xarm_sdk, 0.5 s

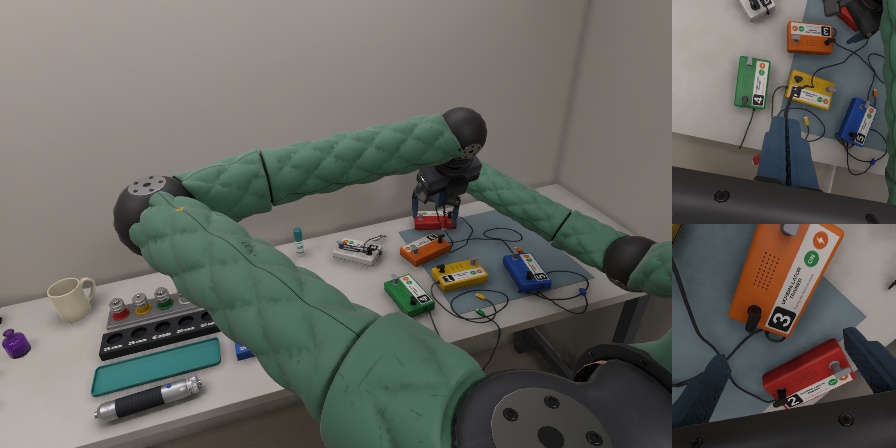R 986 -118 105, 16 -4 -99, 61 79 7, 102. L 703 9 344, 45 -9 -89, 4 -99 12, 1. Camera -66 406 845, 82 -18 -54, -26 -96 -8
right.set_servo_cartesian([986.3, -118.4, 104.8, 175.8, 8.7, 142.0])
right.set_gripper_position(786)
left.set_servo_cartesian([703.1, 8.6, 343.6, 172.1, -26.6, 5.7])
left.set_gripper_position(8)

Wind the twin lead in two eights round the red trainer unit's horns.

right.set_servo_cartesian([1002.0, -147.2, 111.6, 171.8, 11.0, 162.4])
left.set_servo_cartesian([703.2, 8.4, 343.6, 172.2, -26.6, 5.7])
left.set_gripper_position(1)
